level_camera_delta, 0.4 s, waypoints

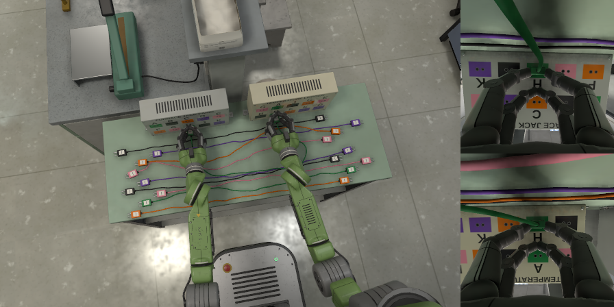R 171 1106 420, -15 34 93, -99 1 -16, 17, tips 19 -16 146, 18 17 146, -18 5 145, -18 -5 145. L -141 1107 367, -16 34 93, -99 0 -17, 17, tips 18 17 146, 18 -16 146, -18 -4 147, -18 5 147. Base. Camera 2014, 0 97 25, 100 0 0

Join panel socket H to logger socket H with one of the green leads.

R498498511501500500485t500523489i500466482m500469480r500531480 L499498510501500500485t500474488i500534480m500535475r500465476 B500500500
